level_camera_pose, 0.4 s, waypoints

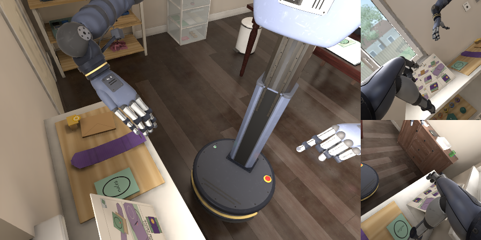R -121 459 407, 3 100 3, 80 -1 -59, 96, tips 15 -37 107, 21 130 107, 4 130 108, -13 130 105, -31 125 84. L 343 462 298, -56 82 -11, 80 57 15, 72, tips 15 12 123, 15 -106 124, 6 -43 75, -10 -40 66, -22 -39 60. Base. Camera 821, 3 76 65, 100 -3 0
R470615352503600503580499441096t500500500i500500500m500500500r500500500l500500500 L586616324444582489580557515072t500500500i500500500m500500500r500500500l500500500 B500500500

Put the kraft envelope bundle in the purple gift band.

R470615352503600503580500440096l500501499 L586616324445583489581556516071r500500501 B503500456
